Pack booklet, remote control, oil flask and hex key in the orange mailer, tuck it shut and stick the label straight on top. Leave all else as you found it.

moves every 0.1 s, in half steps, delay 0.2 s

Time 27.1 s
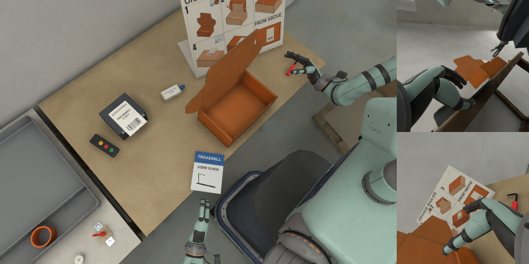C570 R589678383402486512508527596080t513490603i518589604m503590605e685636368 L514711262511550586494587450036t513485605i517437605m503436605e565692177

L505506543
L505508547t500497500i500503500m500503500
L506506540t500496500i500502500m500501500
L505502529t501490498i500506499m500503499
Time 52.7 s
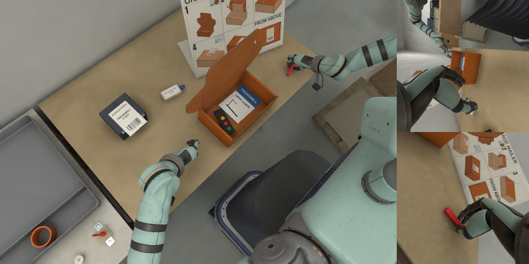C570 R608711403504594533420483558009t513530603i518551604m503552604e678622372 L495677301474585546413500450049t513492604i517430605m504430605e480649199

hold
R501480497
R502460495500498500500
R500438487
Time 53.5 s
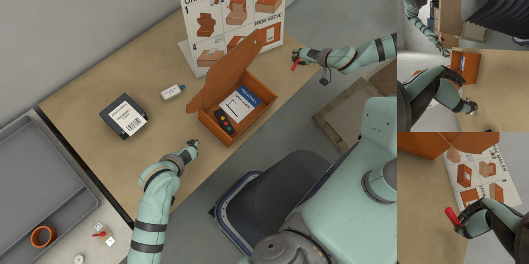C570 R606695399502594534417483553009t513530603i517551604m503551604e683612365 L495677301474585546413500450049t513492604i517430605m504430605e480649199

R466470466500466500500
R465478469501464502500
R465480469499464503500
R467482468498466501500
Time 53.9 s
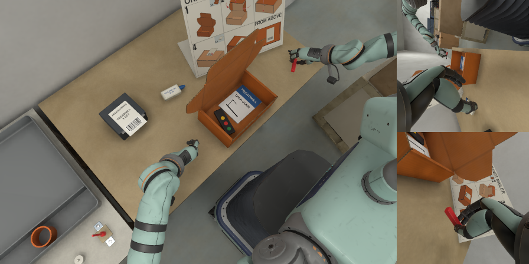C570 R598688392494594534406483530009t513530603i517551604m503551604e684609363 L495677301474585546413500450049t513492604i517430605m504430605e480649199

R467482468500466500500
R464482467500464500500
R461482466500464500500
R458484461500466500500t502511496i500490497m500498500
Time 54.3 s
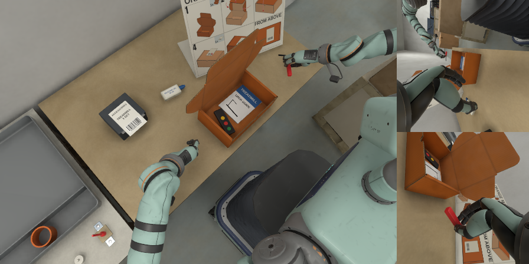C570 R591685386486594531402483508009t513530603i517551604m503551604e683609364 L495677301474585546413500450049t513492604i517430605m504430605e480649199

R454486457498466501500
R446486452498466501500
R438488445500466500500
R431494440500468500500
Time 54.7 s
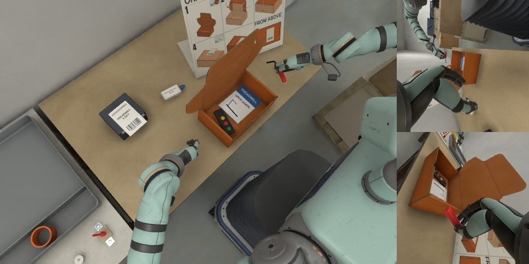C570 R579682375478594525404483479008t513530603i518551605m503551604e678615370 L495677301474585546413500450049t513492604i517430605m504430605e480649199

R426498435501472502500e433548552
R425502434501478502500e418550549
R425504434500484500500
R429506436498488501500
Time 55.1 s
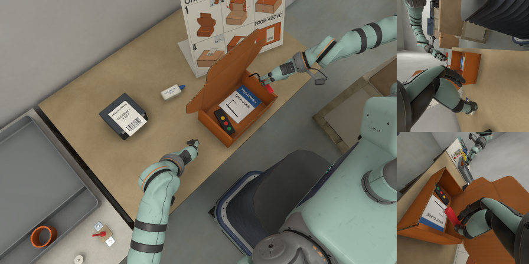C570 R563682362473594520410483459008t513530603i518551605m503551604e663626381 L495677301473585546413500450049t513492604i517430605m504430605e480649199

R436508441498490501500
R453506455501494502500
R470502471501496502500
R485500485
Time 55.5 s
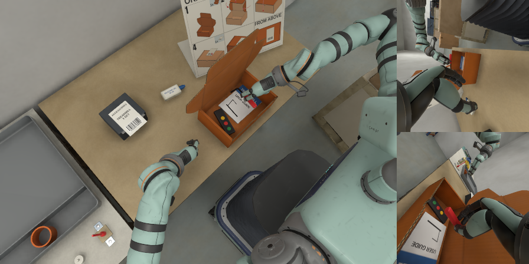C570 R548684349472594518414483452008t513530603i518551605m503551604e645636387 L495677301474585546413500450049t513492604i517430605m504430605e480649199

R497498495
hold
hold
R503516501
R501536502
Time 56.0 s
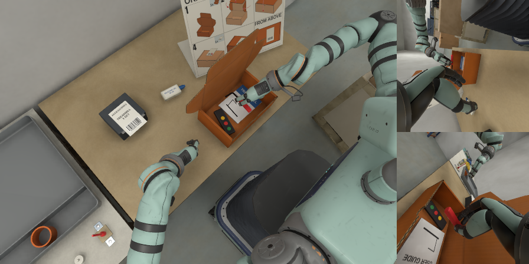C570 R546684348471594518414483452008t513530603i518551605m503551604e642638387 L495677300474585546413500450049t513492604i517430605m504430605e480649199

R499554503
R498566505
R500570504
R501566502
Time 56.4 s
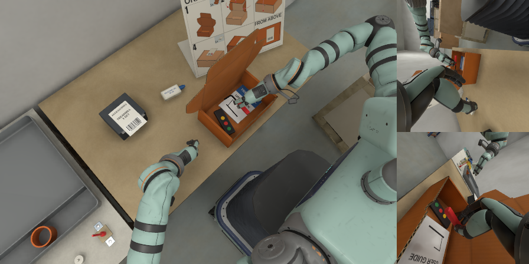C570 R546694348471594517414483451008t513530603i518551605m503551604e642646386 L495677300474585546413500450049t513492604i517430605m504430605e480649199

R501550502
R500532500t502509497i499492497
R502514499t501503499i500497499m500499500
Rt500499500i500501500m500501500
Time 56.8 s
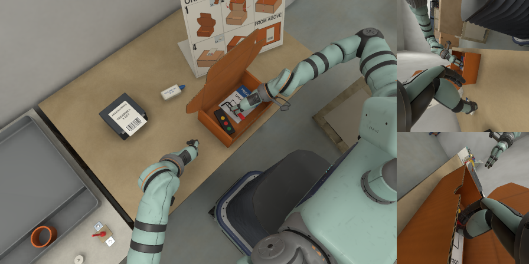C570 R545707349471594517414483451008t513530603i518551605m503551604e642653385 L495677301474585546413500450049t513492604i517430605m504430605e480649199

R502498499i500502500m500502500
Rt499499500i500502500m500503500
Rt500498500i500502500m500503501
Rm500503500
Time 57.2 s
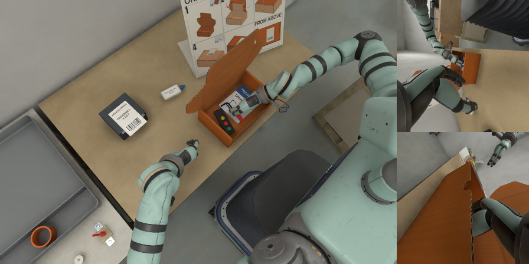C570 R545709349471594518414483451011t513528603i518553605m503552604e642655385 L495677300474585546413500450049t513492604i517430605m504430605e480649199

Rt500498500i500502500m500502500
Rt500497500m500502500
Rt500496501i499502500
Rm500501501
Rm500501501
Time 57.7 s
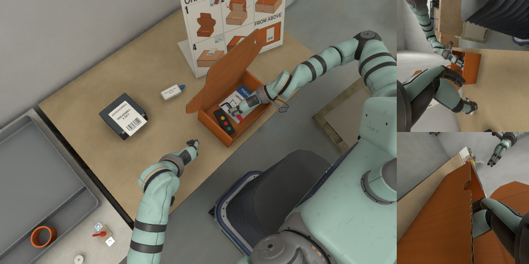C570 R545709349471594517414483452017t513526603i519555605m503556604e642655385 L495677301474585546413500450049t513492604i517430605m504430605e480649199

hold
R502494499t500496500i500503500m500503500 L502494499t500503500i501498500m500497500
R504484498i500504500m500504500 L501480502499498498500t500505500i501495500m500494500
R504470498t500496500 L501462502500494496500t500505500i500495500
R503452496 L500438504501488493500
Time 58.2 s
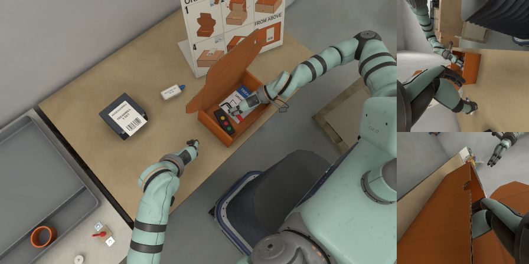C570 R545709349471594517414483452023t513522604i518557605m503557605e642655385 L495677301474585546413500450050t513492604i517429605m504430605e480649199

R504436495 L498416513499484489500
R504430495 L496408522499478485500
R504432495 L495410532499474482500
R505444497 L490424540499472482500
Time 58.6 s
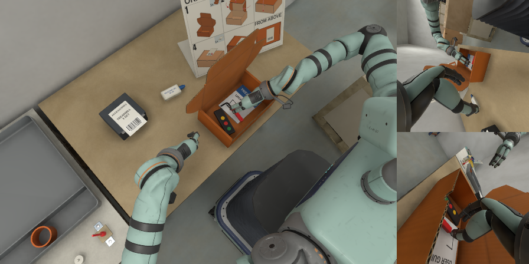C570 R546697349471594518414483452030t513518604i518561605m503561605e642646386 L494662303475587542419505441060t513497604i517425605m504424605e477639203

R504462498 L489440547499470482500
R501480497 L490454549498470480500
L488466550498470480500
L487474552499470482500
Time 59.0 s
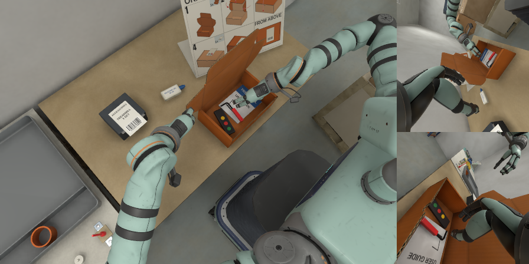C570 R546687348471594518414483452030t513518604i518561605m503561605e642640387 L492648311478591537433514427060t513497604i517425605m504424605e475634211

L488480554502470483500
L488486554502470483500
L488492554499470482500
L487496555499470482500
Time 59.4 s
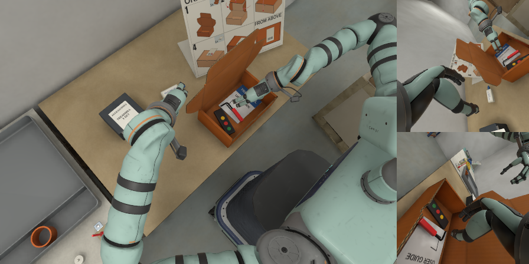C570 R546687348471594517414483452030t513518604i518561605m503561605e642640387 L489643322485594531454521414060t513497604i517425605m504424605e472632223

L485498556499470482500
L487500555499470482500
L487502555501470481500
L487506555501470481500
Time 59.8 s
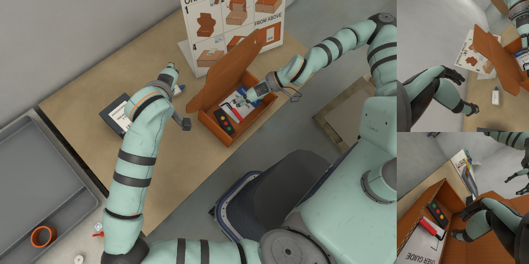C570 R546687348471594518414483452030t513518604i518561605m503561605e642640387 L486642335492596527479524405060t513497604i517425605m504424605e472631234

L487512555499470482500
L487520552500470484500
L486528551500470484500
L487538548499470482500
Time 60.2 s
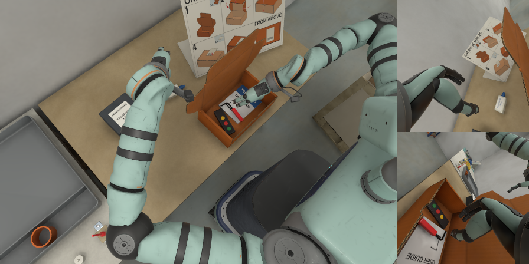C570 R546687348471594518414483452030t513518604i518561605m503561605e642640387 L483644349502597525508524403060t513497604i517425605m504424605e474631248

L489552547499472482500
L488570541500472484500
L490588533499474485500
L495598521500478487500
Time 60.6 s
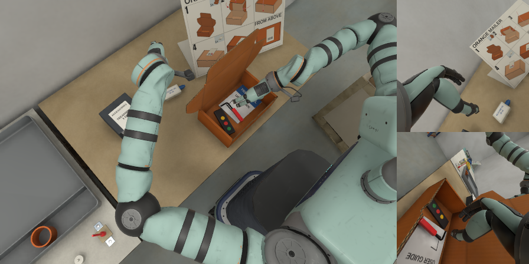C570 R546687348471594517414483452030t513518604i518561605m503561605e642640387 L480654360510596525532520407060t513497604i517425605m504424605e476636257

L497602511501482490500
L498600505501486493500
L499592503499488494500
L500568500499490494500
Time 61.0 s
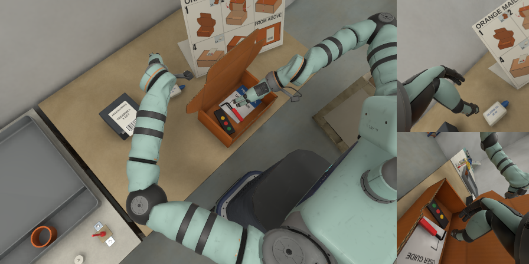C570 R546687348471594517414483452030t513518604i518561605m503561605e642640387 L479675365515595526548516414060t513497604i517425605m504424605e479648259

L502544499500494496500
L502520499
L501504497
L501498497
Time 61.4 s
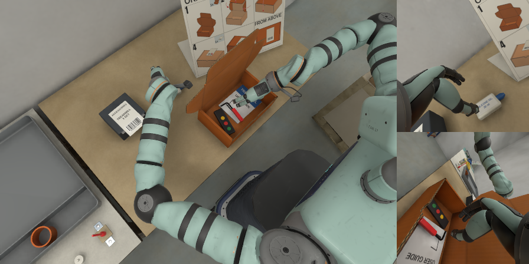C570 R546687348471594517414483452030t513518604i518561605m503561605e642640387 L478688366518595526553513417060t513497604i517425605m504424605e481653260

hold
L502498499
L503512501
L504528500
L506544503
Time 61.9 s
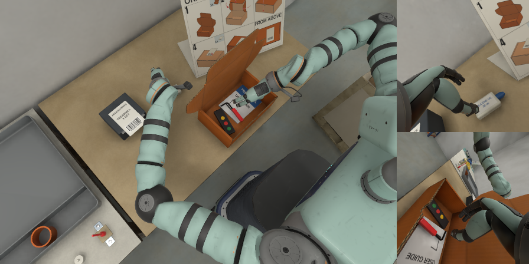C570 R546687348471594517414483452030t513518604i518561605m503561605e642640387 L478690366518595527554514417060t513497604i517425605m504424605e481655260

L507558505
L507560505
L509554504t500496500i500502500m500503500
L506542503i500501500m500501500
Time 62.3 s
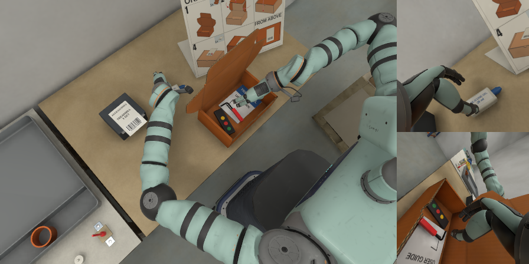C570 R546687348471594517414483452030t513518604i518561605m503561605e642640387 L480701367518595526554513417060t513497604i517425605m504424605e484661262

L505528502t500491500i500505500m500503500
L504512498t500499500i501500500m500501500
Lt500494500i500504500m500503500
Lt500502500i500501500m500501500
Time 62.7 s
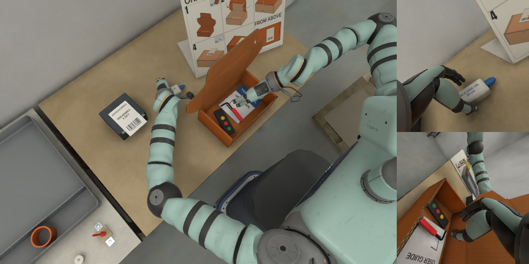C570 R546687348471594517414483452030t513518604i518561605m503561605e642640387 L481710369518595526553513417051t513491604i517428605m504427605e486665263

Lt500498500i500502500m500502500
Lt500493500i500506500m500507500
Lt500490500i500512500m500512500
Lt500496500i500511500m500511500
Lt500501500i500501500m499500500
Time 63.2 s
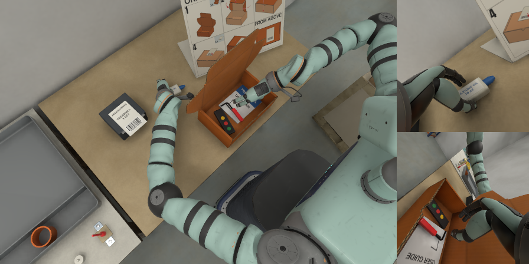C570 R546687348471594517414483452030t513518604i518561605m503561605e642640387 L481710368518595527554513417042t513487604i518432606m504432605e486665263

Lt500493499i500502499m500499499
Lt501485498i500505499m500500499
Lt501482496i500509498m500505498
L502496499m500506499
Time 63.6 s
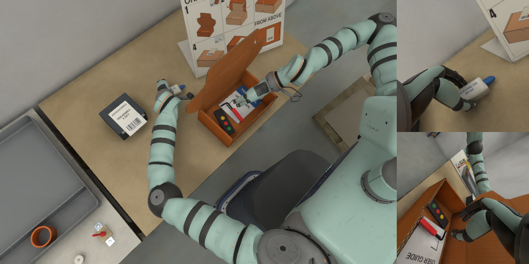C570 R546687348471594517414483452030t513518604i518561605m503561605e642640387 L481710368518595527554513417037t513485604i518436605m503435605e486665263

Lt501484497i499512498m500508499
hold
Lm500507499
Lt501483496i500510498
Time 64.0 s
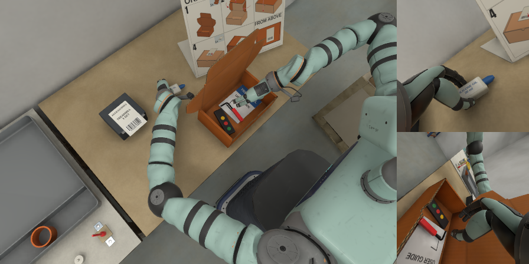C570 R546687348471594517414483452030t513518604i518561605m503561605e642640387 L481710369518595527554513417035t513484604i518436605m503436605e487665263

R504496500 L501494497
R513494507500504500500 L500480496
R525492516499510503500 L499460494
R542488532497520504500 L494436489500502500500
R556484545496526505500 L487418480500504500500
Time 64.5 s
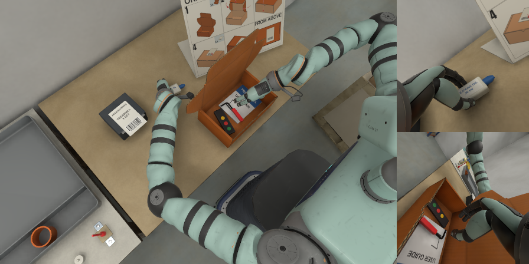C570 R548686350471594518413482454030t513518604i518561605m503561605e646638387 L480708368517595527554513417035t513484604i518437605m503436605e485663262

R563482550494530506500 L471424463500510500500e469454469
R566482551495532507500 L451438447500516500500
R567482552497532506500 L434456433500520500500
R567482552496532505500 L429470427501524497500
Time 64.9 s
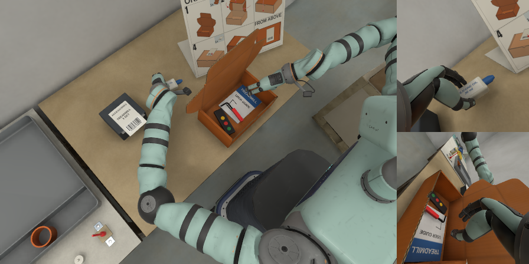C570 R561683360471594520406477473030t513518604i518561605m503561605e665630381 L476693363518595526549514414035t513484604i518437605m503436605e479654255

R565482553496532505500 L428476425501526497500
R566482555496534505500 L431476424500528500500
R564482552496532505500 L446476418500530500500
R561484546496528505500 L465476410500532500500
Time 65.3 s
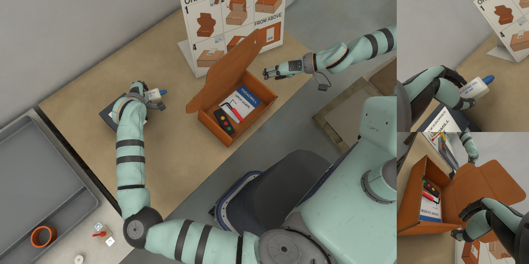C570 R574680371472593523404473494030t513518604i518561605m503561605e677619372 L462687349523595523535514407035t513484604i518437605m503436605e475651245

R549488535497522504500e510448463 L497480406500534500500
R533490523499514503500 L528484410499534498500
R519494510498508501500 L554488419499530498500
R508498502500504500500 L571490430499526498500
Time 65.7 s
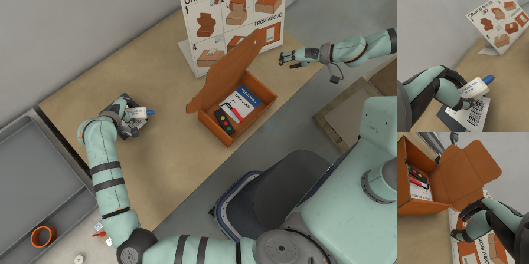C570 R586677382474593526406470515030t513518604i518561605m503561605e682604361 L455682330527595517512514402035t513484604i518437605m503436605e474650233

L583492439499526498500
L590494447499524498500
L595496462498522496500
L600496478498520496500
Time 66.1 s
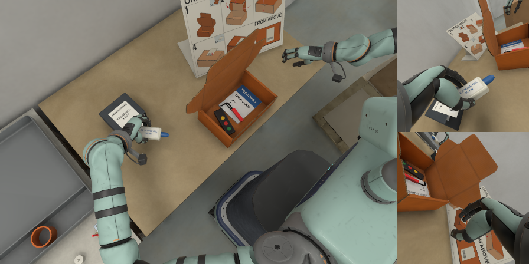C570 R588677383475593527407469519030t513518604i518561605m503561605e683603360 L472680313529595511489514402035t513484604i518437605m503436605e475648214

L599498503499516498500
L599500524499512498500
L592500544499508498500
L586500558
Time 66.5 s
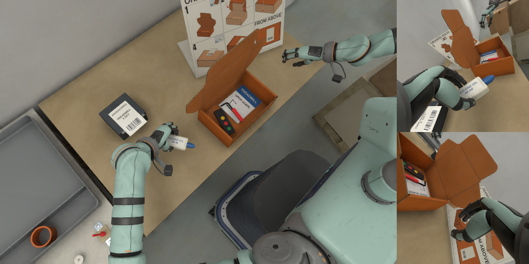C570 R588677383475593527407469519030t513518604i518561605m503561605e683603360 L494680311531595506477514404035t513484604i518437605m503436605e475649215

L580500564
L579500566
L578500569
L578500569
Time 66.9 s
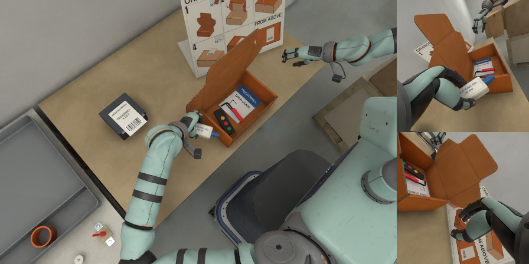C570 R588677383475593527407469519030t513518604i518561605m503561605e682603360 L510681322532595504474513404035t513484604i518437605m503436605e474652227

L576502568
L576502568
L577500567
L577500567
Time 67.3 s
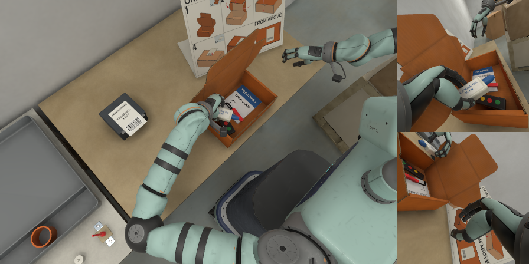C570 R589677383475593527407469519030t513518604i518561605m503561605e682603360 L529682339532595504474513404035t513484604i518437605m503436605e478656252

L572500566
R501496497 L566500560
L552500545
L534500529
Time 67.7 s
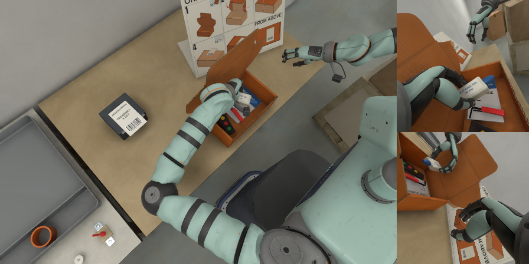C570 R589677383475593527407469519030t513518604i518561605m503561605e683603360 L543683352532595504474513404035t513484604i518437605m503436605e485656266

L516498512
L505496502
L501496497
hold
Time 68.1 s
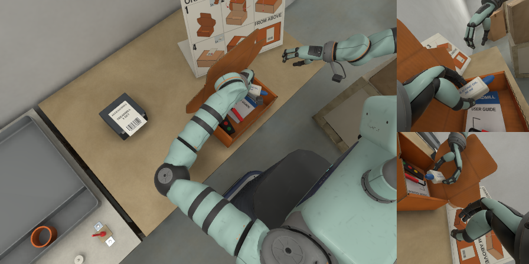C570 R589677383475593527407469519030t513518604i518561605m503561605e682603360 L551683360532595504474513404035t513484604i518437605m503436605e491657275

hold
hold
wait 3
L499510498
L499524498
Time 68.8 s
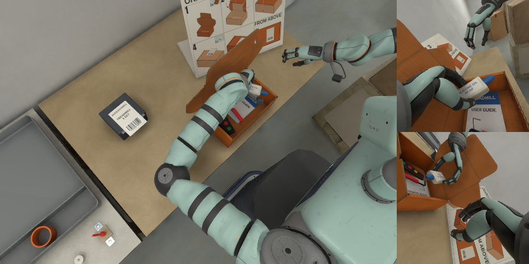C570 R589677383475593527407469519030t513518604i518561605m503561605e682603360 L551683360532595505474514404035t513484604i518437605m503436605e490657275

L498540501
R500496496 L498552501
L498556501
L496556502
